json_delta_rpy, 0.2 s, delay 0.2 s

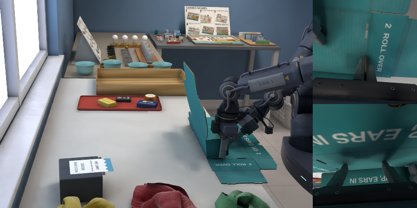R 466 -25 18, 76 -1 -65, 1 100 0, 80. L 517 114 23, 3 0 -100, 2 100 0, 2. Base. Camera 919 1252 596, -14 -93 -33, -99 14 4

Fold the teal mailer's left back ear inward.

{"right": {"position": {"x": -0.3, "y": 0.0, "z": 0.2}}, "left": {"position": {"x": -0.3, "y": -0.6, "z": -4.6}, "rotation": {"roll": -0.1, "pitch": -0.9, "yaw": 0.0}, "grip": 0.00}}
